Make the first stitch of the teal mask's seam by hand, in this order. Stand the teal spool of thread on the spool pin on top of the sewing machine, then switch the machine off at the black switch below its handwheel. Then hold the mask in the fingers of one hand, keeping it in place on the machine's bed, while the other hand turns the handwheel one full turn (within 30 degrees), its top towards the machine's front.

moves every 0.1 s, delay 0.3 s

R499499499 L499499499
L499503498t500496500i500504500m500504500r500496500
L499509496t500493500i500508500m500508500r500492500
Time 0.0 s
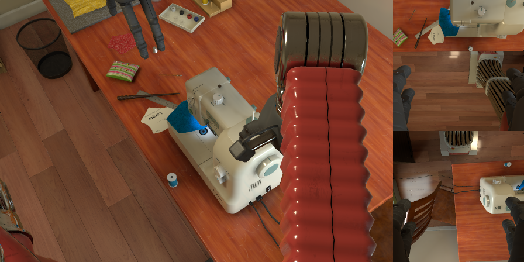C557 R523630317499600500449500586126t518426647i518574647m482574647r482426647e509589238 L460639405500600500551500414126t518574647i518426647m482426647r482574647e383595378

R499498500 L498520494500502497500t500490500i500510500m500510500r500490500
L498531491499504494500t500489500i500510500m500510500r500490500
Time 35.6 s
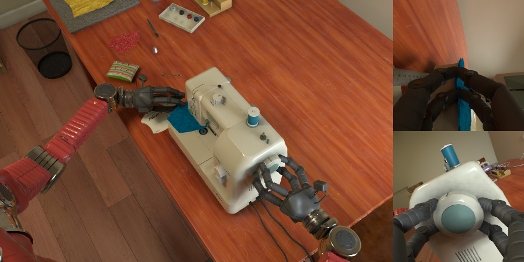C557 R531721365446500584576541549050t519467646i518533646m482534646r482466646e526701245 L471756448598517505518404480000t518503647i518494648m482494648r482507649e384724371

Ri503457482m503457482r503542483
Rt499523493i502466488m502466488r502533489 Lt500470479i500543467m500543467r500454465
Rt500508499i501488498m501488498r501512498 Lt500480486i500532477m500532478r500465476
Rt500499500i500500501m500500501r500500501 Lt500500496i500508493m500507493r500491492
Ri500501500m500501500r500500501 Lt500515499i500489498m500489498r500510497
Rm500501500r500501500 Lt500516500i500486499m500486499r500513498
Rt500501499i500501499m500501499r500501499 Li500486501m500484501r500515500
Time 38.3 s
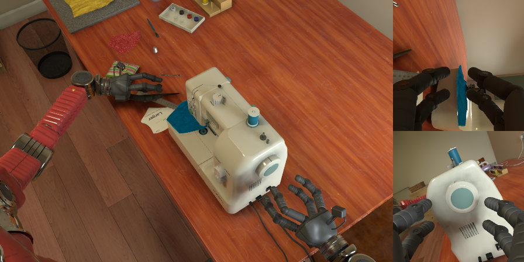C557 R538721350446500584576542549072t518456646i518544646m482544646r482455646e530703231 L452750457598517505518404480024t518520646i518480646m482480647r482520647e378718377

hold
hold
hold
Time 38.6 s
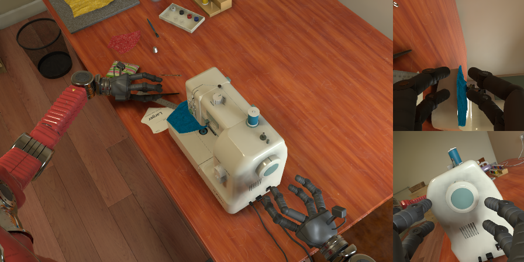C557 R538721350446500584576542549072t518456646i518544646m482544646r482455646e530703231 L453750457598517505518404480024t518520646i518480646m482480647r482520647e378718376

hold
hold
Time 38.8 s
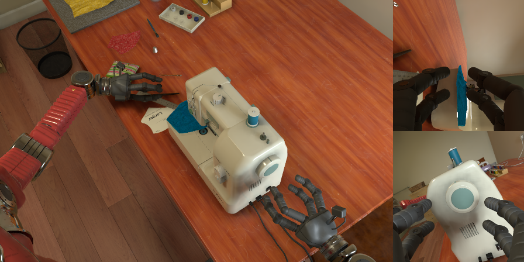C557 R538721350446500584576542549072t518456646i518544646m482544646r482455646e530703231 L453750457598517505518404480024t518520646i518480646m482480647r482520647e377718376

hold
hold
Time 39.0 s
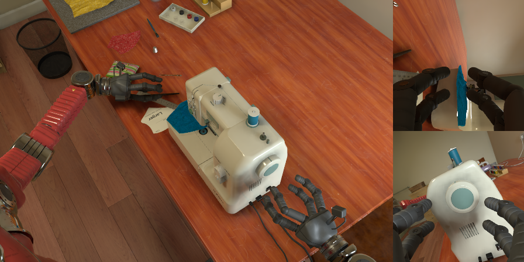C557 R538721350446500584576542549072t518456646i518544646m482544646r482455646e530703231 L453750457598517505518404480024t518520646i518480646m482480647r482520647e377718376

hold
hold
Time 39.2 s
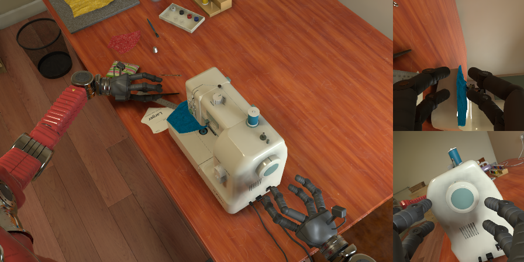C557 R538721350446500584576542549072t518456646i518544646m482544646r482455646e530703231 L453750457598517505518404480024t518520646i518480646m482480647r482520647e377718376

hold
hold
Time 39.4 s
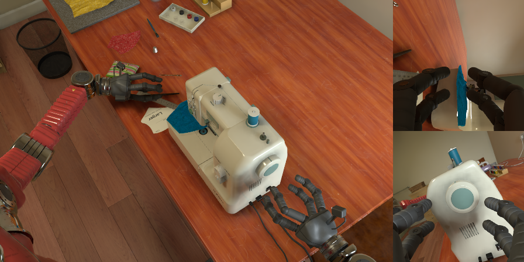C557 R538721350446500584576542549072t518456646i518544646m482544646r482455646e530703231 L453750457598517505518404480024t518520646i518480646m482480647r482520647e377718376

done
